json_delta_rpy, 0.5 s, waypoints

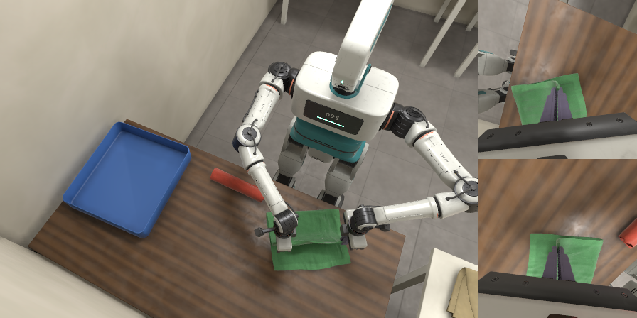R 546 1 77, -1 0 -100, -87 -49 1, 4. L 431 217 78, -1 0 -100, 87 49 -1, 4. Base. Camera 917 47 1371, -42 -23 -87, -45 89 -2

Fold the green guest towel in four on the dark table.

{"right": {"position": {"x": 39.5, "y": 22.0, "z": -42.1}, "rotation": {"roll": 0.0, "pitch": -0.3, "yaw": 0.0}, "grip": 0.00}, "left": {"position": {"x": 38.9, "y": 23.8, "z": -44.3}, "rotation": {"roll": 0.0, "pitch": -0.3, "yaw": 0.0}, "grip": 0.05}, "base": {"forward": -0.2, "left": 0.0, "turn_left": 0.0}}
